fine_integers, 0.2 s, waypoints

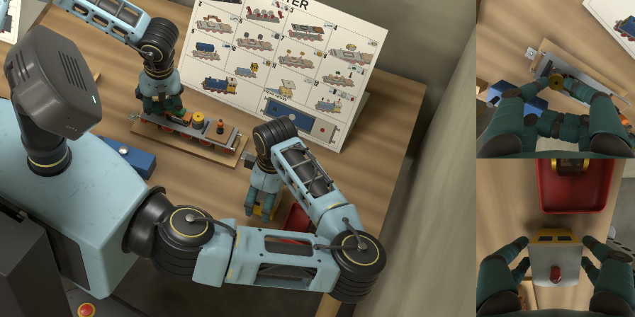R 381 -238 39, 0 0 -100, -99 -16 0, 78, tips 18 -47 131, 19 47 131, -19 47 131, -19 -47 131. L 417 49 91, 0 1 -100, 65 -76 -1, 18, tips 18 18 131, 19 -16 132, -19 19 81, -19 -12 104. Base. Camera -388 -540 1459, 48 24 -84, 52 -85 6
38122,-23808,3945,-23933,20326,-80,7836,1813,-4733,13106,1857,4724,13116,-1857,4676,13085,-1857,-4680,13102,41728,4945,9116,-29391,-10898,-37,1802,1804,1777,13114,1857,-1645,13239,-1857,1934,8090,-1857,-1158,10434,0,0,0

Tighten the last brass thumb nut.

38151,-23789,3920,-23941,20329,-81,7874,1817,-4751,13104,1857,4753,13114,-1857,4721,13067,-1857,-4634,13083,41316,6003,9071,-31378,-1010,59,306,1817,834,12788,1857,111,12546,-1857,2087,8519,-1857,-2055,9118,27,4,-4
